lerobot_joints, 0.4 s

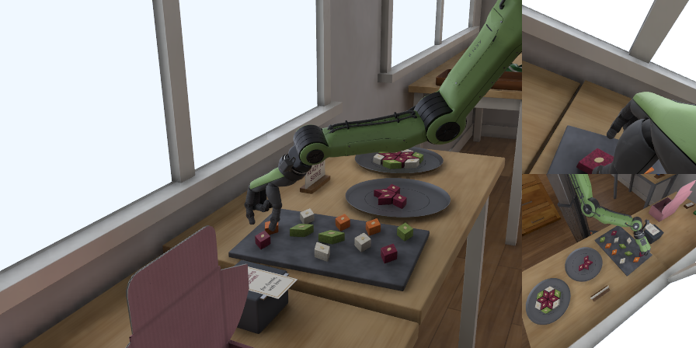R joints 15 25 71 -57 59, 558 -427 70, 16 10 -98, 56 -83 0, 27, tips 15 18 125, 15 76 126, 6 43 74, -10 40 66. Torso joints 861. Base. Camera 880 728 622, -25 -90 -34, -96 29 -5
{"j1.pos": 15.3, "j2.pos": 25.5, "j3.pos": 70.9, "j4.pos": -57.0, "j5.pos": 59.0, "grip.pos": 28, "thumb_x.pos": 15.3, "thumb_y.pos": 18.1, "thumb_z.pos": 124.9, "index_x.pos": 15.4, "index_y.pos": 76.0, "index_z.pos": 125.9, "middle_x.pos": 6.4, "middle_y.pos": 43.3, "middle_z.pos": 73.7, "ring_x.pos": -9.9, "ring_y.pos": 40.4, "ring_z.pos": 66.2, "t1.pos": 860.7, "forward.pos": 0.0, "left.pos": 0.0, "turn_left.pos": 0.0}

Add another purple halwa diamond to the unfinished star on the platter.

{"j1.pos": 15.6, "j2.pos": 24.6, "j3.pos": 65.0, "j4.pos": -50.4, "j5.pos": 59.7, "grip.pos": 19, "thumb_x.pos": 15.3, "thumb_y.pos": 25.1, "thumb_z.pos": 124.9, "index_x.pos": 15.4, "index_y.pos": 70.5, "index_z.pos": 125.9, "middle_x.pos": 6.3, "middle_y.pos": 43.3, "middle_z.pos": 73.8, "ring_x.pos": -9.9, "ring_y.pos": 40.4, "ring_z.pos": 66.3, "t1.pos": 860.7, "forward.pos": -0.1, "left.pos": 0.0, "turn_left.pos": 0.0}
